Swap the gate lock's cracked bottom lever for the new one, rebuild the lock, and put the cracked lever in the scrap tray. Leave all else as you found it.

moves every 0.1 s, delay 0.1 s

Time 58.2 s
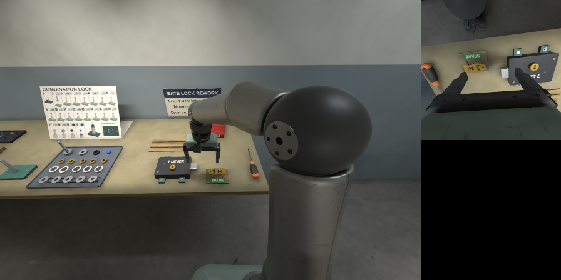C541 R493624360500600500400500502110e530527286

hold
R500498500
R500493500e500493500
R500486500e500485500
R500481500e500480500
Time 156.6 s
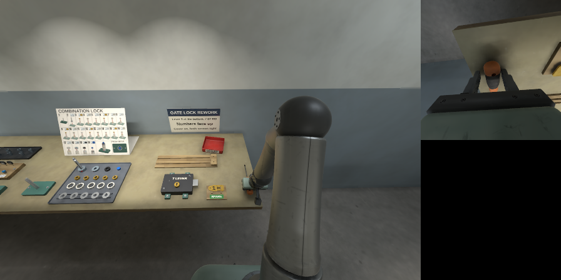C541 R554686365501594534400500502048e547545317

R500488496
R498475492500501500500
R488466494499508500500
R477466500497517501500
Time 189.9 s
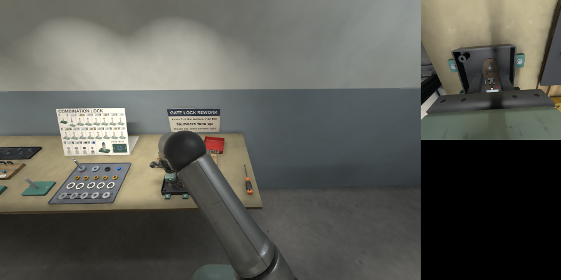C541 R453685373500600500498500600035e487565316

R500480500
R500485500
R500493500
R500498500
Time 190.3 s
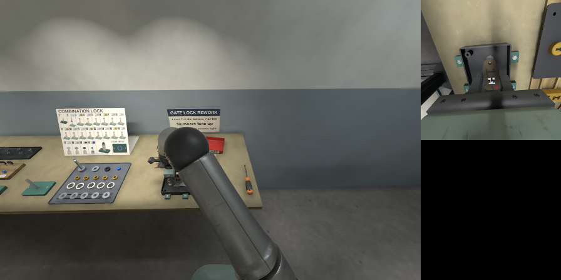C541 R453677373500600500498500600035e488561313

hold
hold
R506489508501500500500
R513479517501501501500
R522478529502502501500
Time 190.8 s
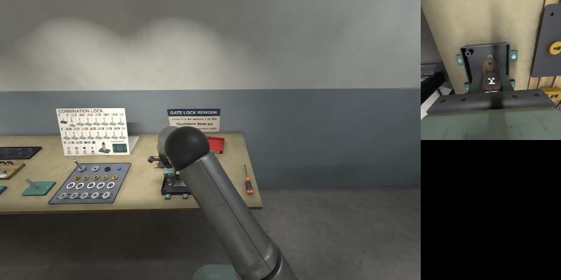C541 R455674376500600501498499600035e491559313

R529484539502503501500
R534492545502503501500
R536497547503504501500
R536500548503504501500
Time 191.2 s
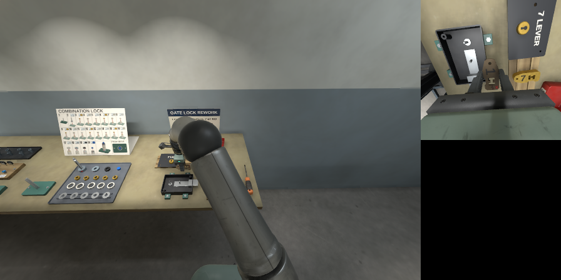C541 R466668391499600503502497600035e496560319

R536500547503503501500
R537501548503503500500
R536500547504503500500
R536501548504504501500
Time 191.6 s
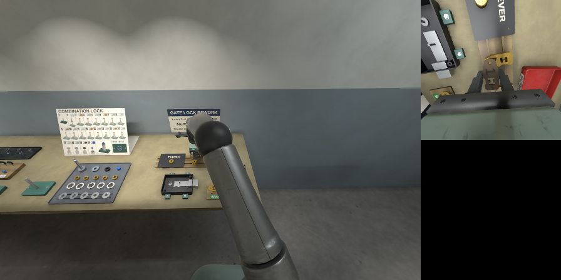C541 R482668412498600507507493600035e504568329

R536501547503504501500
R535503546503503501500
R532504542503503501500
R526505535503502500500
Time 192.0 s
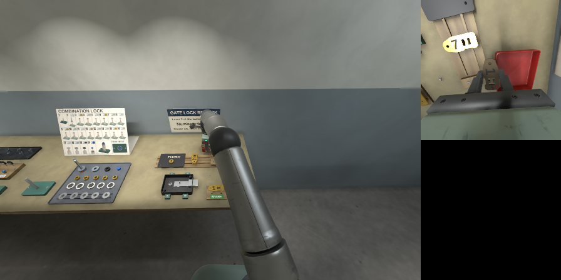C541 R499669432498599512512489599035e513582340

R519505526502502500500
R510503514
hold
hold
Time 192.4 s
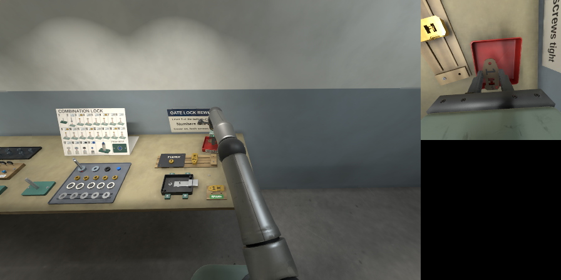C541 R507671443498599514515486598035e520598346

hold
R500511505503501500500
R500521509506501501500
R500527509
